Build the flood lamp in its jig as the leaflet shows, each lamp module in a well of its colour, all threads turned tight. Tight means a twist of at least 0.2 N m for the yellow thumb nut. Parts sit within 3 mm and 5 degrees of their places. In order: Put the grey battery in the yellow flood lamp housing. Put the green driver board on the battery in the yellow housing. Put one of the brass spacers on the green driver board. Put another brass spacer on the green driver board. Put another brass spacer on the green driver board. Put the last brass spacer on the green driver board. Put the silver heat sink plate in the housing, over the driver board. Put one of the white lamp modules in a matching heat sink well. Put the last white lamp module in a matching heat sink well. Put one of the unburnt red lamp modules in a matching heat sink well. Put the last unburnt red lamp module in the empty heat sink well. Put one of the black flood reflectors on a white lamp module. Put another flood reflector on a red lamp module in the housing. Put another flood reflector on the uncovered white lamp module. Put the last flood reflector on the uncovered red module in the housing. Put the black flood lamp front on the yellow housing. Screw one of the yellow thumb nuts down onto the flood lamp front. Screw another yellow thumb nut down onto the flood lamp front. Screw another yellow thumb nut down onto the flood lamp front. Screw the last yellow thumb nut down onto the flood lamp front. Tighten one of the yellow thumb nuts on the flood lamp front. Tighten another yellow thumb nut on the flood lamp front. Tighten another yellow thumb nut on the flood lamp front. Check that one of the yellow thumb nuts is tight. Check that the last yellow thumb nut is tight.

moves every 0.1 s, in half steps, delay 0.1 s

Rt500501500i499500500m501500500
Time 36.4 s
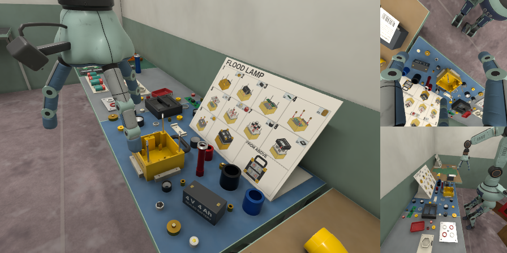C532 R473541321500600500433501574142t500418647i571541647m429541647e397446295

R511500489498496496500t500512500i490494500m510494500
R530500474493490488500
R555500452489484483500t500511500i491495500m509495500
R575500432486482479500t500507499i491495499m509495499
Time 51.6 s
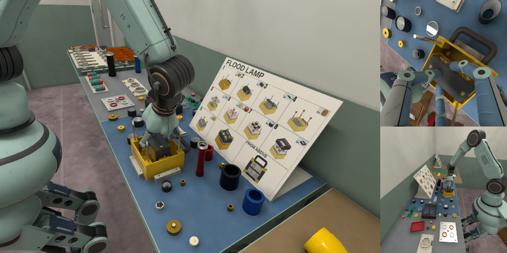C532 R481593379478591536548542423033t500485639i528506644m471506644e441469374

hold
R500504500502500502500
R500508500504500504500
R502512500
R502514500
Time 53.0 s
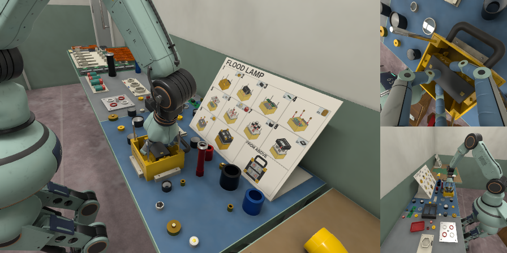C532 R481598379476590537548544424033t500485640i528506644m471505644e446474373

R500502502t500481506i501506501m499506501
R500496502t500479506i506509502m494509502
R500486500i507511503m494511503
R500478500i506510502m495510502
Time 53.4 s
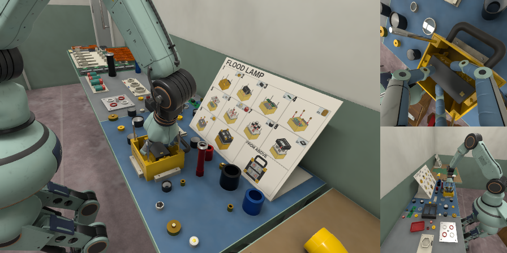C532 R481598379476590537548544424047t500469645i530509645m469508645e445474373

R500472500i500507501m500508501
R500474500
R500484500m503504500
Ri498500499m502502499
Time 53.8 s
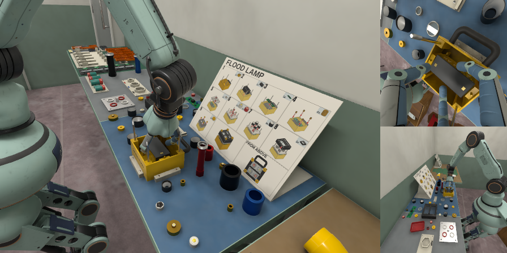C532 R481593379476590537548544424060t500463646i534519647m466519647e443471374

hold
Ri499499500m501500500
R500496498t500505500i496497500m504496500
R500480498t500511500i491494500m509493500
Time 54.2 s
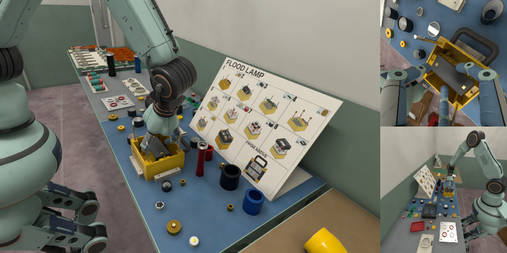C532 R481592379476590537548544424058t500463646i532518646m469520647e442470374

R502460500t500511500i490494500m510492500
R500448500t500511500i490494500m510493500
R500446500t500502500i497498499m503497499
R500458500498500498500t500511496i486492494m514492494
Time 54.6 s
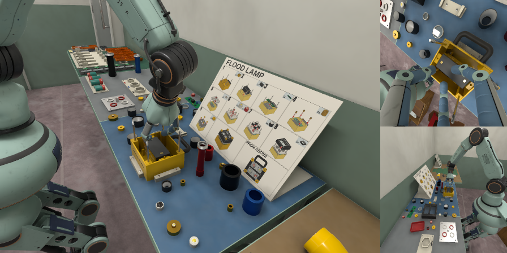C532 R481583379476590537548544424033t500476646i522512646m479512647e438467375

R502474498492500497500t500502500i496498499m504498499
R500488500483500491500t500512495i485492493m515491493
R500496500475500484500t500499502i503502503m497502503
R500498502468500478500t500505499i494497498m506496498
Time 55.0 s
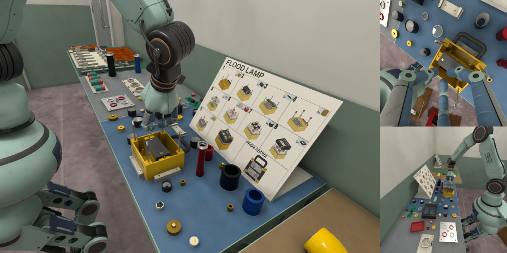C532 R481579378481594529550535421013t500483644i511507642m489506643e432462377

R498500502466500478500t500496503i507504504m493504504
R498502500466500480500t500503499i495497498m505497498
R500506500471500482500t500496502i506503503m494504503
R500520502483500487500
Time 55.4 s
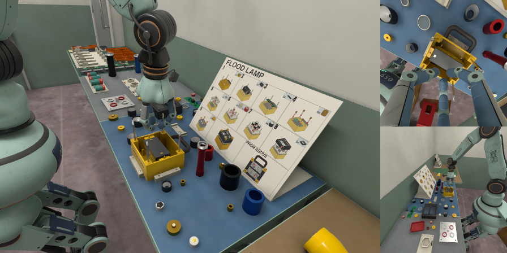C532 R481579378496600505553506416014t500483645i512507644m488507644e423456384

R500536500
R500544498
R500548500
R500548500
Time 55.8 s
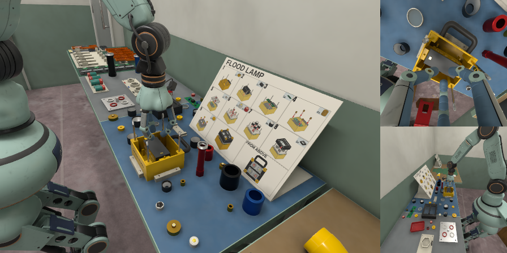C532 R482587378500600500554500416024t500480647i517510646m483510647e425457385

R500544500
R500532500
R500522500
R498516500
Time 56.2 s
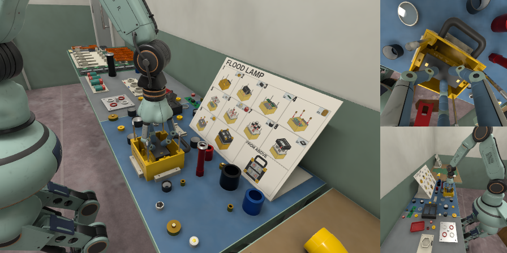C532 R482595378500600500554500416024t500480647i517510646m483510646e431462385

R498516500
R500516500
R498516500
R498518500i500500501m499499501
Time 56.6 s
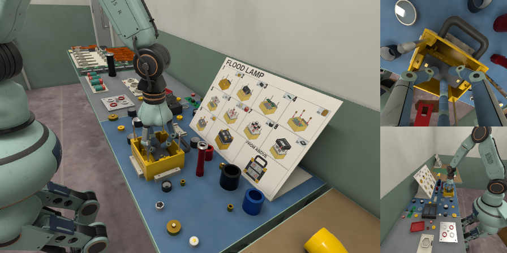C532 R482597378500600500554500416024t500480646i517510646m483510646e433463385

Rm500499500
Rt500503499i495498498m504497498
Rt500507497i491495496m508495496
Rt500508497i489494495m510494495
Rt500508498i491494496m509495496
